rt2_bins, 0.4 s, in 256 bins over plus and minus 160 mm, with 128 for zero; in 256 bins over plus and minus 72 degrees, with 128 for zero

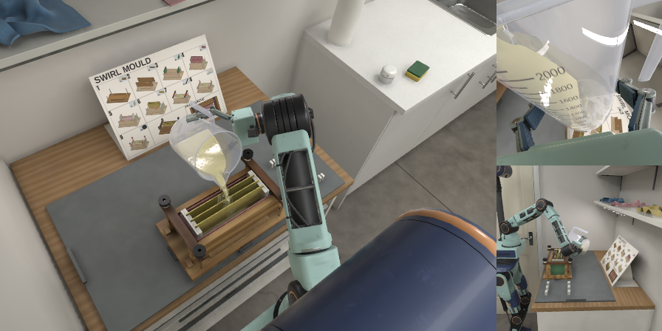R 594 -60 217, 40 90 -18, 39 1 92, 127. Base. Camera -1 267 1052, 42 -39 -82, -60 -80 8

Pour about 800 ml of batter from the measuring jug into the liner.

0 133 128 112 128 143 128 38 128 128 128
